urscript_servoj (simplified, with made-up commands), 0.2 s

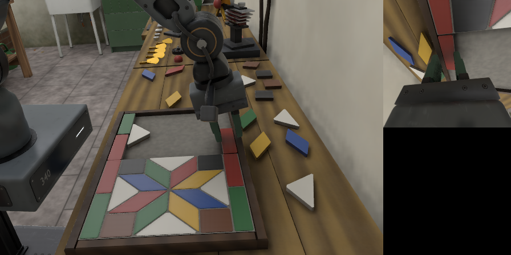R joints -4 28 109 1 31 -94, 532 31 35, 21 2 -98, -97 -11 -21, 29. Torso joints 329. Camera 541 -528 365, -12 86 -50, 99 10 -6
servoj([-0.0623, 0.4844, 1.9080, 0.0171, 0.5339, -1.6390])
rq_move(176)
set_torso([0.329])

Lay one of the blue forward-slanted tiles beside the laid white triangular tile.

servoj([-0.0656, 0.5260, 1.7682, 0.0125, 0.6734, -1.7108])
rq_move(128)
